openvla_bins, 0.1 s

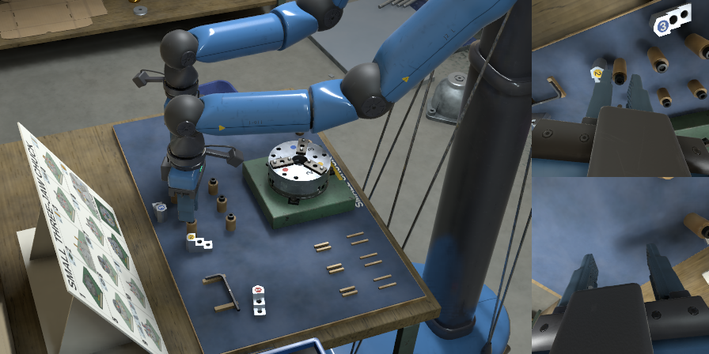R -172 -76 1837, -3 75 66, -16 65 -74, 61. L -147 62 1681, -4 75 66, 16 -65 74, 22. Base. Camera 1250, 4 -75 -66

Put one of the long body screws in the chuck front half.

128 128 128 128 128 128 167 128 128 128 128 128 128 60 128 128 128
